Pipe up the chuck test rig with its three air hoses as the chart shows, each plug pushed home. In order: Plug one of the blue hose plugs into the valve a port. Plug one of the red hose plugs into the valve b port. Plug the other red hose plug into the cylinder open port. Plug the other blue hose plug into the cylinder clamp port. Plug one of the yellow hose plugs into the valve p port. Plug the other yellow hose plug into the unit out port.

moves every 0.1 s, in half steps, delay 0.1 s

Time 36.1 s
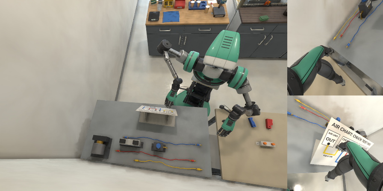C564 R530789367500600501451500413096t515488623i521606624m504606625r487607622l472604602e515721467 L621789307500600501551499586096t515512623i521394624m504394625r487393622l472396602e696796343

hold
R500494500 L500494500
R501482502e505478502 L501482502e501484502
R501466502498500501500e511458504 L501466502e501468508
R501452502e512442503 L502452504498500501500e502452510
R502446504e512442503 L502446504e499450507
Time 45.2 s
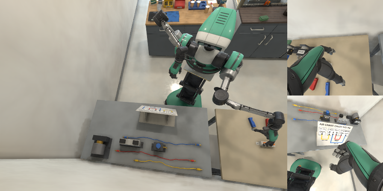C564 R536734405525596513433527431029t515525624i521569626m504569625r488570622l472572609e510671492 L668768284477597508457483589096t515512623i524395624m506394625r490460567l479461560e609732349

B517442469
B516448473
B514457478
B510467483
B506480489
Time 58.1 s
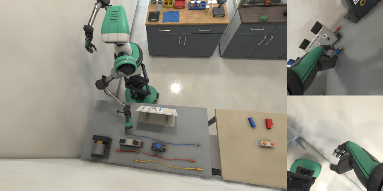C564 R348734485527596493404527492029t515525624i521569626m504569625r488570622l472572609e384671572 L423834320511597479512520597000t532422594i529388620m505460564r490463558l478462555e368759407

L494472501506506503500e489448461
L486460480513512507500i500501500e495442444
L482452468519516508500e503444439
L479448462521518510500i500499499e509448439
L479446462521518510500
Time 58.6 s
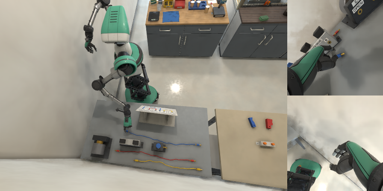C564 R348734485527596493404527492029t515525624i521569626m504569625r488570622l472572609e384671572 L421826320507599486519512597000t532422594i529391622m505460564r490463558l478462555e367747397

L484456470519514508500
L489468479515510506500
L495484489
hold
hold
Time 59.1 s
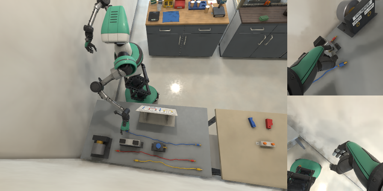C564 R348734485527596493404527492029t515525624i521569626m504569625r488570622l472572609e384671572 L417816313500600500529500596000t532422594i529390621m505460564r490463558l478462555e369738387

hold
Lt500501503m500500501
Lt499514516i499501501m500502512r500499501
Lt494540529i497504503m500490541r500499503l501500501
Lt489569528i496504503m500459557l501500502
Lt486574515i496505503m501435548r500498505l501499503
Lt487554502i498502501m501443523r500499504l501500502
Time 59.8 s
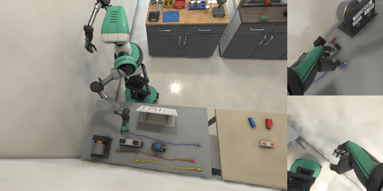C564 R348734485527596493404527492029t515525624i521569626m504569625r488570622l472572609e384671572 L417816313500600500529500596019t528457622i526392623m505453603r490462561l478462556e369739387

Lt492529496m500469504
Lm500489499r500500502l500500501
Lr500499501
L500498496500506500500t499492501i500506501m500504499r500499501l500499502
L502496486500512500500t500486502i500511501m500511500r500499501
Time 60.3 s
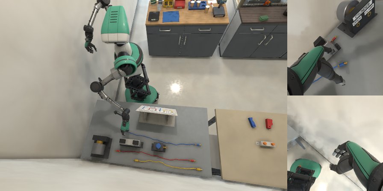C564 R348734485527596493404527492029t515525624i521569626m504569625r488570622l472572609e384671572 L417816313500600500529500596096t515512623i524395625m506395626r490461565l479462558e369739387

L503496477500516502500t500485501i500511500m500511500
L503498477502516502500t500489500m500512500
L504500483502512500500t500491500i500507499m500511500
Lt500489500i500511500m500512500
Lt500488500i500512500m500512500
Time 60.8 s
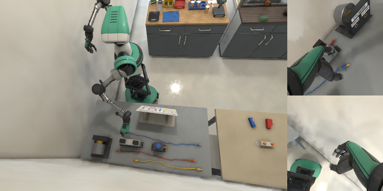C564 R348734485527596493404527492029t515525624i521569626m504569625r488570622l472572609e384671572 L417816309500600501541499591069t515494625i524409625m506411625r490460566l479461560e373741382

Lt500490500i500512500m500512500
Lt500491500i500512500m500512500
Lt500499500i500504500m500501500
Lt501489498i499506499m500506498r500500499l500500499
Lt500501500i500501500m500501500
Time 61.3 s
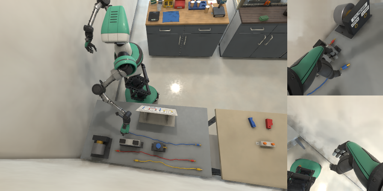C564 R348734485527596493404527492029t515525624i521569626m504569625r488570622l472572609e384671572 L417816309500600501541499591038t515480625i524427625m506427626r490460566l479461560e373741382

Lt500496500i500504500m500505500r499500500l501500500
Lt501486497i500508499m500507499r500500499l501500499
Lt503467488i498517495m500515494r500500497l501500498
L500510500498500502500t500496499i500502500m500502500r500500501l500500501
L502530498t499512503i501495502m500495502l500500501e507510493
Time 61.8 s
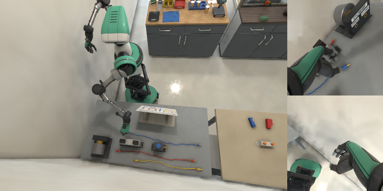C564 R348734485527596493404527492029t515525624i521569626m504569625r488570622l472572609e384671572 L417816309500600501541499591012t516463621i523436624m506436623r490460564l479461558e373741382

L502546498r500500502e511518493
L502554500e511524495
L502550500e511524495
L502544500
L500534500
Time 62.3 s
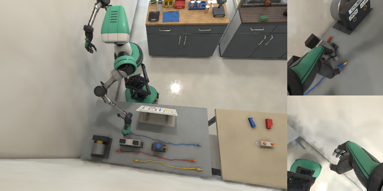C564 R348734485527596493404527492029t515525624i521569626m504569625r488570622l472572609e384671572 L418826308499600500541500591028t515475624i524432626m506431625r490460566l479461559e376746380

L500526500
L498516500
L500506500
hold
hold
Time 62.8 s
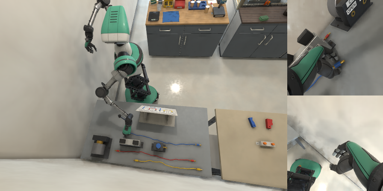C564 R348734485527596493404527492029t515525624i521569626m504569625r488570622l472572609e384671572 L418833308499600500541500591029t515475624i524432626m506431625r490460566l479461559e377749380

Lt500497500i500504500m500502500
Lt500495500i500506500m500505500
Li500506500
Lt500495500i499507500m500505500
Lt499495500i499507499m500505500
Li500507499m500505500
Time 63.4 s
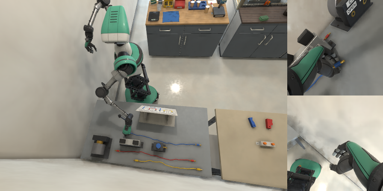C564 R348734485527596493404527492029t515525624i521569626m504569625r488570622l472572609e384671572 L418833308499600500541501591018t516470625i524438626m506437625r490460566l479461559e377749380

L500502500500500500500t500495500i500507499m500505500
Lt499500500i500501500m500505500
L500504500t500497499i499502499m500501499
Lt500492497i499503498m500502498r500500499l500500499
L500502502t501487496i499506498m500503498r500500497l500500497
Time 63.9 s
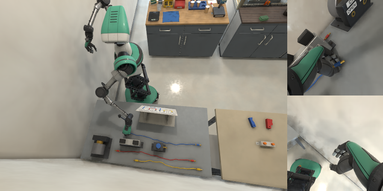C564 R348734485527596493404527492029t515525624i521569626m504569625r488570622l472572609e384671572 L418833308498600500541501591013t515469625i524442626m506441625r490460566l479461559e377749380

L500494500t501487496m500504498l501500497
L500484500r500500497
L500470500t501489497m500505498r500500497l501499497
L500460500i498507498
L500450500r500500497e488468501
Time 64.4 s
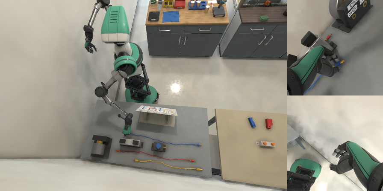C564 R348734485527596494404527492029t515525624i521569626m504569625r488570622l472572609e384671572 L418829308499600500541501591011t515467624i524442626m506441625r490460561l479461555e376748380

L500446502r500500497l500500498
L500454500
L502466500
L500482500r499499498l500499498
hold
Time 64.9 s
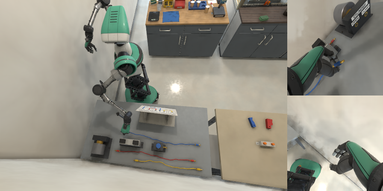C564 R348734485527596493404527492029t515525624i521569626m504569625r488570622l472572609e384671572 L418817308499600500541501591011t515467624i523442626m506441625r491460558l479460553e374742381

hold
Lr500499499l500499499
L502500500500498500500
L504500502502490500500
L508502503502480502500r500498499
L511504505502472504500
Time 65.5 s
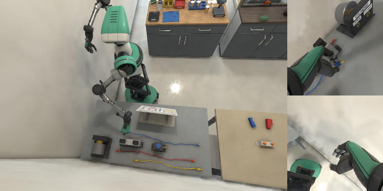C564 R348734485527596493404527492029t515525624i521569626m504569625r488570622l472572609e384671572 L418817308498600501536500593011t515467624i523442626m506441625r490458556l478458551e373741381

L511506505502468504500
L510504503504466502500e494478503
L512504503504464504500e496472498
L512504501504462504500
L510504501502462504500
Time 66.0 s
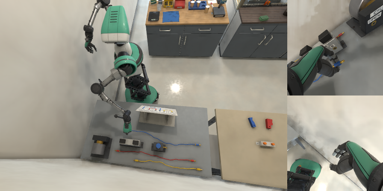C564 R348734485527596493404527492029t515525624i521569626m504569625r488570622l472572609e384671572 L421819309494600502506498600011t515467624i523442626m506441625r490457556l478458551e372736382

L508504501502464504500
L508504501502464504500
L508502499502464504500
L508502499502464504500
L508504499502464504500
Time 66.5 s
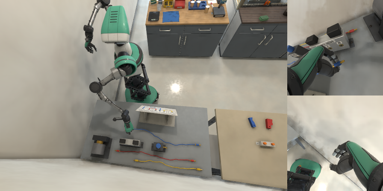C564 R348734485527596493404527492029t515525624i521569626m504569625r488570622l472572609e384671572 L423820309489599502473495596011t515467624i523442626m506441625r490457556l478458551e372730381

L508504499500464504500e512462484
L508502499500462504500e512458484
L508502499501462506500e514458484
L506504499500464504500e520460480
L506502497500464504500
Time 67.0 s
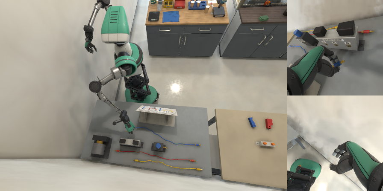C564 R348734485528596493404527492029t515525624i521569626m504569625r488570622l472572609e384672572 L426821309484599498443493582011t515467624i523442626m506441625r490457556l478458551e374721378

L506504499500464504500
L508504497498464504500
L508504497499464506500
L507504495499464506500
L508504497498464504500
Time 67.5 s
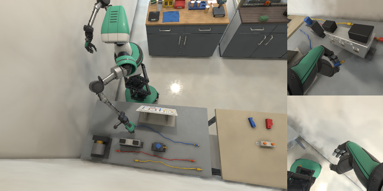C564 R348734485528596493404527492029t515525624i521569626m504569625r488570622l472572609e384671572 L427822308481598491419490558011t515467624i523442626m506441625r490457556l478458551e383709371

L507504495498464504500
L507504495498462504500t503489497i500506498
L509504493498464504500
L507504493498466504500
L507504493496468502500
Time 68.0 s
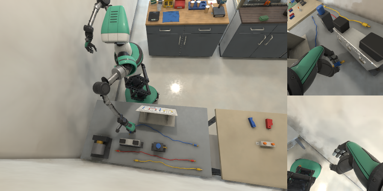C564 R348734485528596493404527492029t515525624i521569626m504569625r488570622l472572609e384671572 L430823306482597483405487529011t515468624i524442626m507441625r490457556l478458551e397702363

L507504493496474502500
L507504493498482502500
L504502496500490500500
hold
hold
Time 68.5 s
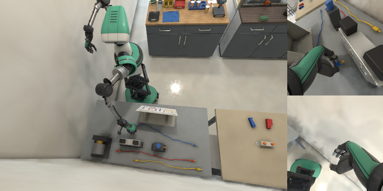C564 R348734485527596493404527492029t515525624i521569626m504569625r488570622l472572609e384671572 L431824304484596478402486512011t515468624i524442626m507441625r490457556l478458551e403702360

hold
L501496494506498499500
L502494486512498499500
L505492477522496497500
L509490471530494496500
L507490471528494497500
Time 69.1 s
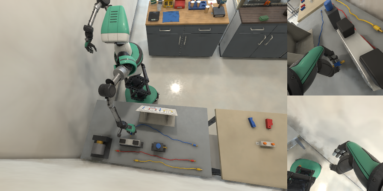C564 R348734485528596493404527492029t515525624i521569626m504569625r488570622l472572609e384671572 L432823302486598486401487509011t515468624i524442626m507441625r490457556l478458551e411702357

L503494475520496498500
L500496482510498501500
L498498486
L498498486
L499498488
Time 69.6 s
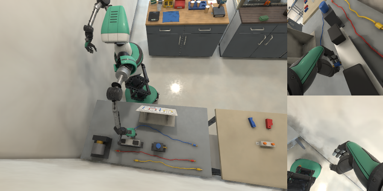C564 R348734485528596493404527492029t515525624i521569626m504569625r488570622l472572609e384671572 L433822296487599501401487504011t515468624i524442626m507441625r490457556l478458551e422707353

L499500492
L499500494t504489498m499505498
hold
hold
hold
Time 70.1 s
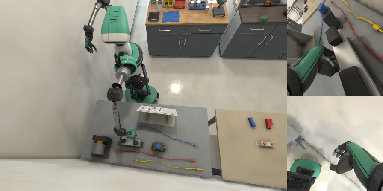C564 R348734485527596493404527492029t515525624i521569626m504569625r488570622l472572609e384671572 L433822295487599501401487504011t515468625i524442626m506441625r490457556l478458551e422708352

L500498496498500498500t503486495i498508497m500506497r500500501l500500501
L499500494496500498500t504475490i497513495m500511495
L499500490492500501500t505468485i496516492m499515492
L499498488490498501500t506468485i496516492
L498498486490498501500t507468485i496518492m499516492
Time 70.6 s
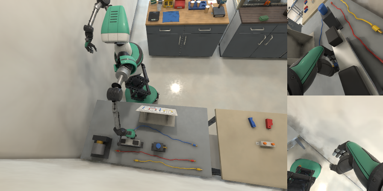C564 R348734485527596493404527492029t515525624i521569626m504569625r488570622l472572609e384671572 L433822294487599498401487504010t514467624i524443625m506441625r490457557l478458551e421708352

L498498486490498501500m500515493r500500499
L498498486490498499500m501515493
L498496486492500499500
L498496484494500501500
L498498484494500501500e506500499
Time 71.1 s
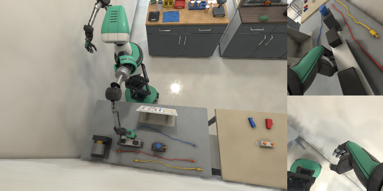C564 R348734486527596493404527492029t515525624i521569626m504569625r488570622l472572609e384671572 L432822292487599491401488504009t513466624i522443625m506441625r490457556l478458551e419708353

Lt510468485m498516492l500500499
hold
hold
L496498484t513460478i497522489m501519490
Lt513458477i497523489m502520490
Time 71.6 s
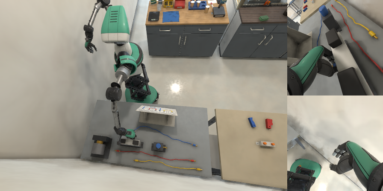C564 R348734486527596493404527492029t515525624i521569626m504569625r488570622l472572609e384671572 L432822291487599489401488504009t511466624i522443625m503441625r490457556l478458551e420708353

L498498484t514457476
L496498484m500521489
L496498484
hold
hold
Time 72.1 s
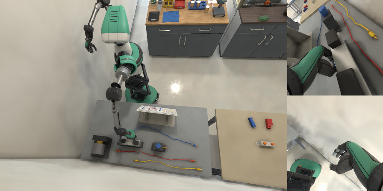C564 R348734486527596493404527492029t515525624i521569626m504569625r488570622l472572609e384671572 L433822291487599489401488504009t512467624i524444625m506442625r490457556l478458551e420708352

L496498482
L496496480
Lt509457476i495521490
hold
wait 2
L496498486
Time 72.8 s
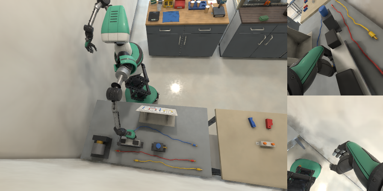C564 R348734486527596493404527492029t515525624i521569626m504569625r488570622l472572609e384671572 L433822290487599490401488503008t511467624i523444625m507442625r490457556l478458551e420709352

L497498490
L498498496
L498498502
L498498504
L499498506
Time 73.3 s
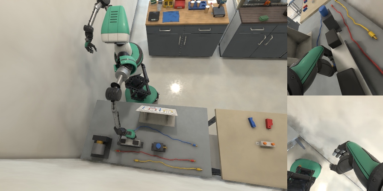C564 R348734485527596493404527492029t515525624i521569626m504569625r488570622l472572609e384671572 L432822291487599489401488504008t512466624i524444625m507442625r490457556l478458551e419707353

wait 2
Lt505467485i496517492m498516492
Lt501488497i499506498m499506498
Lt500501500i500499500m500499500
Lt500501500i500499500
Lt500501500i500498500m500498500
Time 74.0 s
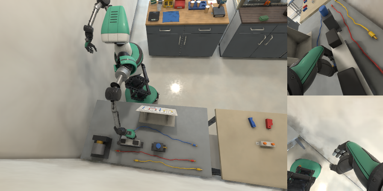C564 R348734485527596494404527492029t515525624i521569626m504569625r488570622l472572609e384671572 L432822291487598488401487504011t513468625i525443626m507441626r490457556l478458551e419707353

Lt500502499i500498499m500498499
Lt500504499i500494499m500495499r500501502l500501501
Lt501508500i499489500m499490500l501503503
Lt501506500i499491500m499493500r500502506l500501504
Li499495500r500501504l501501503
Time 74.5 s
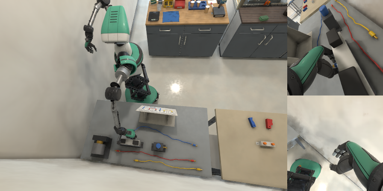C564 R348734485527596493404527492029t515525624i521569626m504569625r488570622l472572609e384671572 L432821292487598488401487504022t513472624i525436625m507435625r490458557l478460552e419707353

Lt501501500l501500506
Lr500500502
hold
Lt501499500r500500502l500500502
L500498502r500500502
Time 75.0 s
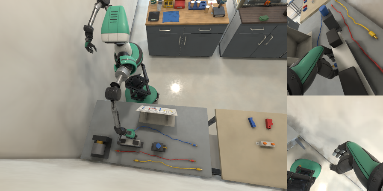C564 R348734485527596493404527492029t515525624i521569626m504569625r488570622l472572609e384671572 L432821292487598488401487504030t515476624i524431625m507431625r490459563l479461559e419707353

L500496502
L500492504r500500502
L503484506
L503476510
L506470517r500501501
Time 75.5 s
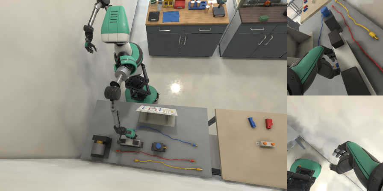C564 R348734485527596493404527492029t515525624i521569626m504569625r488570622l472572609e384671572 L433819293487598488401487504030t515475624i524431625m507431625r490459565l478461560e419705354

L507466525
L508462535
L509460543
L512460547498500500500
L511462545
